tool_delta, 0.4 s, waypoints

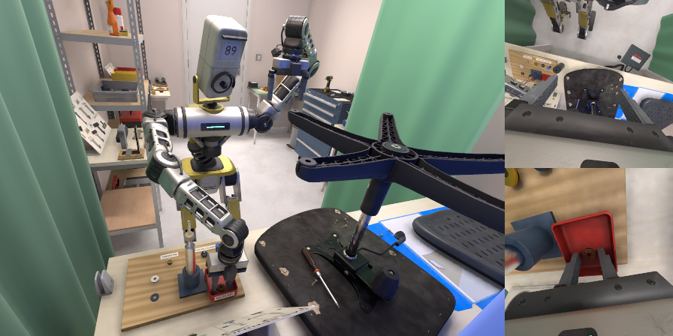R -32 670 454, -13 99 -5, 93 14 33, 33. L 132 174 841, 0 100 0, 94 0 35, 110. Base. Camera 707, 5 49 87, 100 -9 0

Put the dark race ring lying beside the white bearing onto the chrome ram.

R508496462500500500500 B500500500
